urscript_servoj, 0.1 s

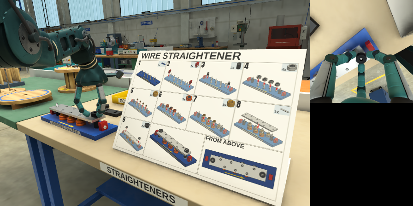R joints -13 19 79 -7 -62 -169, 535 94 74, -6 0 -100, -100 -5 6, 31, tips 0 -24 152, 20 12 153, -21 12 152. Torso joints 844. Base. Camera -54 -305 295, 91 29 -28, 29 -96 -5
servoj([-0.2237, 0.3334, 1.3737, -0.1168, -1.0791, -2.9461])
rq_move(201)
set_thumb([0.000, -0.024, 0.152])
set_index([0.020, 0.012, 0.153])
set_middle([-0.021, 0.012, 0.152])
set_torso([0.844])
set_base([0.000, 0.000, 0.0000])

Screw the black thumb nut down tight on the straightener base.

servoj([-0.2247, 0.3334, 1.3736, -0.1208, -1.0798, -2.9396])
rq_move(216)
set_thumb([0.000, -0.019, 0.152])
set_index([0.015, 0.009, 0.153])
set_middle([-0.017, 0.009, 0.152])
set_base([0.000, 0.000, 0.0001])
